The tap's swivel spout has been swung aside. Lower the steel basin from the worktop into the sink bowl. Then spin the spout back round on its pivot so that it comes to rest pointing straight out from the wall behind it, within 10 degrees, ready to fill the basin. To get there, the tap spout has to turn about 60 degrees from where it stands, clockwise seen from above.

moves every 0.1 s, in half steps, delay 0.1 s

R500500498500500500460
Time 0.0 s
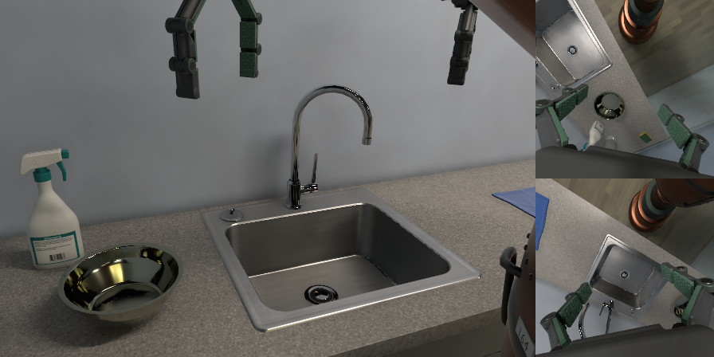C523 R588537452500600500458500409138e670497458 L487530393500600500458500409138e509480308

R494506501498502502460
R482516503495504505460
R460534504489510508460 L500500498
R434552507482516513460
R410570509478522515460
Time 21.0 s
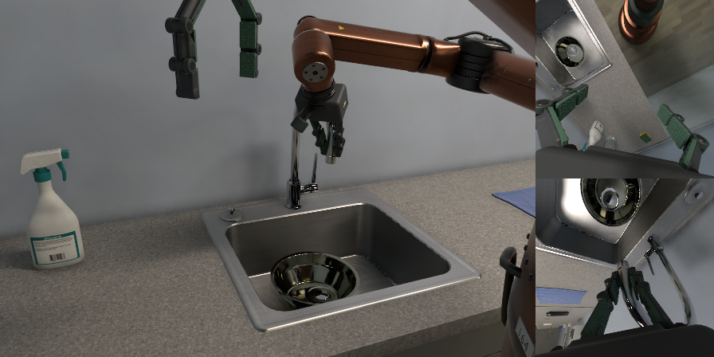C523 R540585496525582552410501543025e608535479 L487530393500600500458500409138e509480308

hold
hold
hold
R500498498500500500535
R497494494
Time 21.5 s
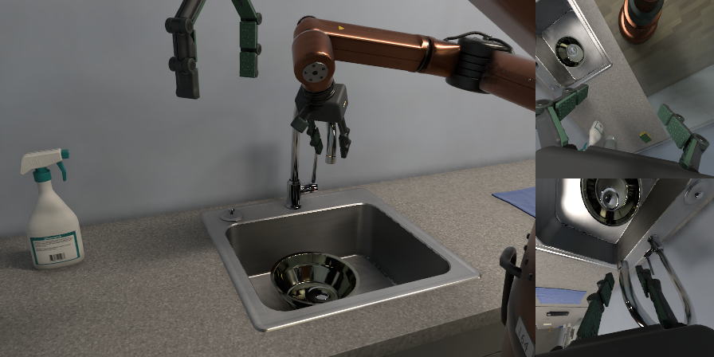C523 R540585496525582552410501543049e608535479 L487530393500600500458500409138e509480308

R492490487e493486497 Le500500500
R486478472500500502500e485470494
R477466453e470452488
R468452434e459436482
R464444420e450426475
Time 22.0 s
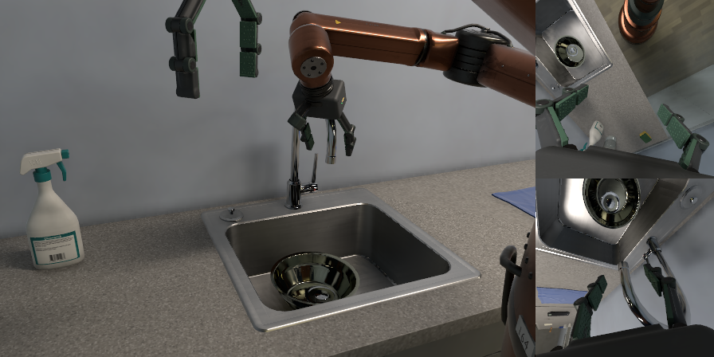C523 R537582491524582552410500543085e606532478 L487530393500600500458500409138e509480308

R464442420e449422471
R467446428e453430470
R476458445500500500500e462448475
R482470460e471462480
R490482475
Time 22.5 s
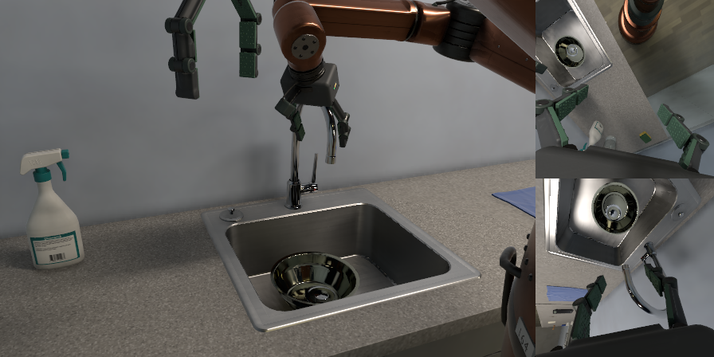C523 R531572477524582552409500542084e597518473 L487530393500600500458500409138e509480308

hold
hold
hold
hold
hold
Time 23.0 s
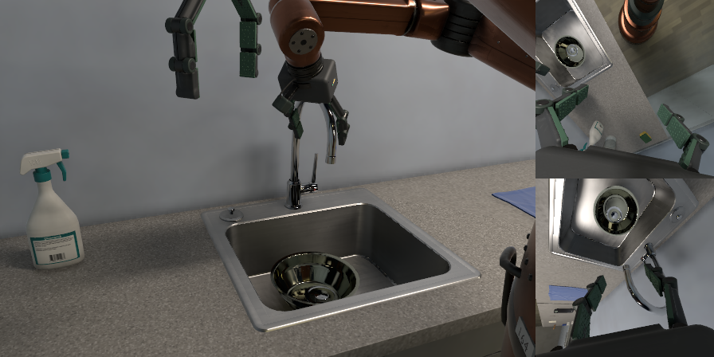C523 R530570475524582552409500542084e595515472 L487530393500600500458500409138e509480308

hold
R500500500
hold
hold
hold
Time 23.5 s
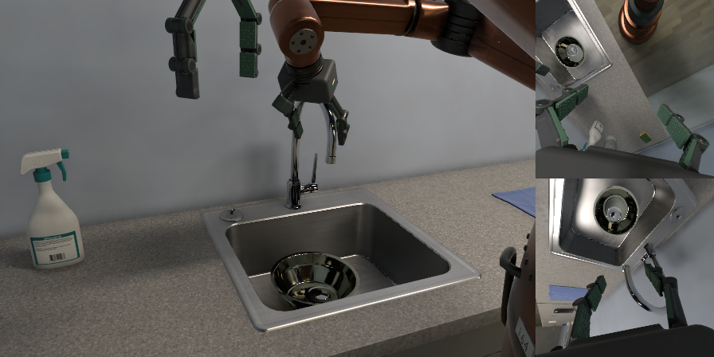C523 R530570475524582552409500542084e595515472 L487530393500600500458500409138e509480308

R500500500
done
